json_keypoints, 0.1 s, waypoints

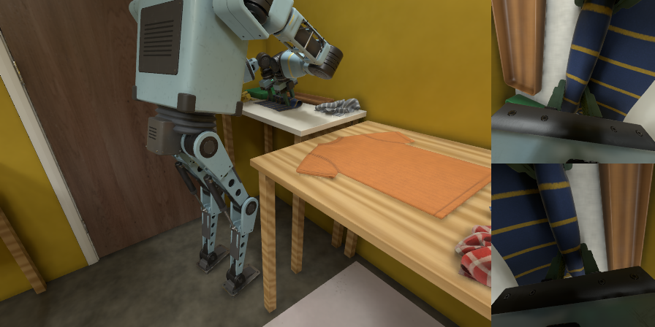R 486 -60 821, 33 -8 -94, 91 -25 34, 29. L 519 59 821, 33 -9 -94, -91 25 -34, 30. Base. Camera -597 -796 1127, 63 63 -44, 69 -73 -6
{"right": {"points": [445.4, -50.4, 933.5, 463.5, -54.2, 812.5, 507.5, -66.3, 829.2]}, "left": {"points": [479.2, 69.6, 933.7, 496.2, 64.8, 812.5, 541.0, 52.3, 829.3]}, "base": [0.0, 0.0, 0.000]}

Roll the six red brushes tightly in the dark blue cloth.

{"right": {"points": [437.1, -47.3, 930.6, 463.2, -53.0, 811.2, 505.1, -64.6, 830.4]}, "left": {"points": [470.5, 71.7, 930.1, 497.2, 64.5, 810.8, 540.0, 52.6, 831.0]}, "base": [-0.1, 0.0, 0.001]}
